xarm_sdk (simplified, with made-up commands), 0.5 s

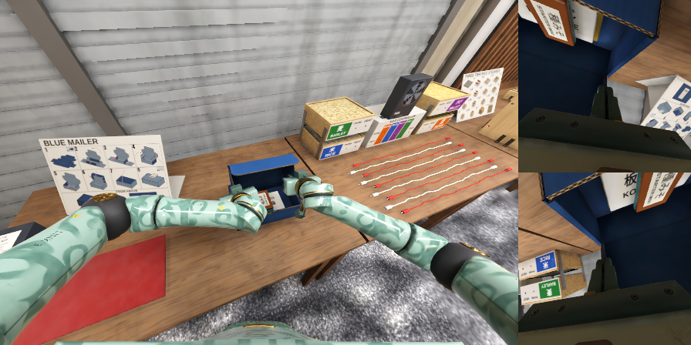R 567 -120 142, 82 15 -55, -16 99 4, 2. L 504 85 136, 77 28 -58, -37 93 -4, 2. Base. Head 0 46. Camera 131 0 621, 69 0 -72, 0 -100 0
right.set_servo_cartesian([566.8, -120.5, 142.3, 176.2, 56.9, -174.1])
right.set_gripper_position(17)
left.set_servo_cartesian([503.9, 85.5, 135.9, -176.1, 54.6, -155.1])
left.set_gripper_position(16)
base.move(0.0, 0.0, 0.0)
head.move(0.1, 46.0)

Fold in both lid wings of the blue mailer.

right.set_servo_cartesian([551.0, -122.9, 110.2, 161.4, 76.2, -187.4])
right.set_gripper_position(0)
left.set_servo_cartesian([487.9, 80.7, 104.7, -162.8, 74.6, -143.3])
left.set_gripper_position(0)
base.move(0.1, 0.1, 0.0)
